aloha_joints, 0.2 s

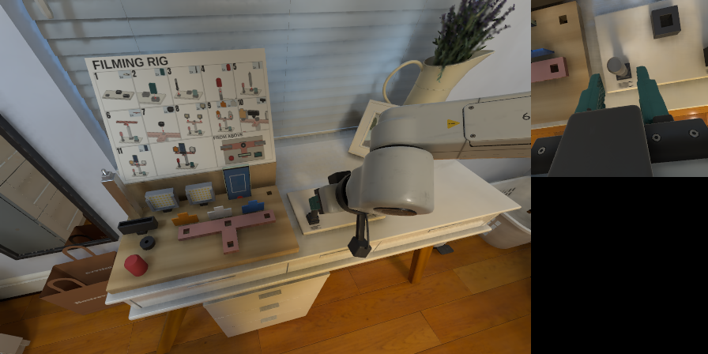R joints 44 106 -108 115 -116 49 -111, 832 85 881, 53 17 -83, 28 -96 -1, 40. Torso joints 329. Base. Head 4 44. Camera 524 200 1254, 71 5 -70, 7 -100 0
[0.775, 1.856, -1.884, 2.007, -2.023, 0.851, -1.939, 0.43, 0.329, 0.000, 0.000, 0.000, 0.067, 0.772]

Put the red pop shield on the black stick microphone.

[0.778, 1.861, -1.881, 2.010, -2.016, 0.851, -1.943, 0.43, 0.329, 0.000, 0.000, 0.000, 0.068, 0.772]
